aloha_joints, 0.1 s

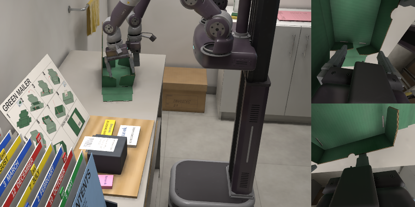R joints -21 34 31 88 3 30 15, 417 -43 60, -7 0 -100, 8 -100 0, 0. L joints -9 45 18 80 6 47 -77, 470 104 79, -19 -5 -98, -97 -15 19, 94. Torso joints 762. Base. Camera 205 1858 881, 5 -88 -48, -100 -7 2
[-0.162, 0.789, 0.318, 1.404, 0.108, 0.812, -1.336, 1.00, -0.375, 0.601, 0.547, 1.533, 0.044, 0.526, 0.255, 0.00, 0.762, 0.000, 0.000, 0.000]

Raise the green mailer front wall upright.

[-0.156, 0.828, 0.311, 1.376, 0.119, 0.853, -1.350, 1.00, -0.375, 0.601, 0.545, 1.530, 0.043, 0.524, 0.256, 0.00, 0.761, 0.000, 0.000, 0.000]
